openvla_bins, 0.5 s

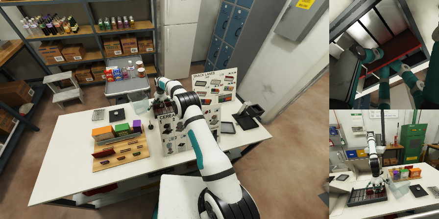R -36 -45 1072, -3 58 81, -28 -79 55, 15, tips 0 -15 146, 106 -34 135, 10 13 147, -9 13 146, -104 -34 136. Base. Camera 854, 0 -65 -76

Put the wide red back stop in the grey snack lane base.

128 125 123 128 128 128 24 128 128 129 129 127 127 127 127 128 128 128 128 126 127 126 128 128 128
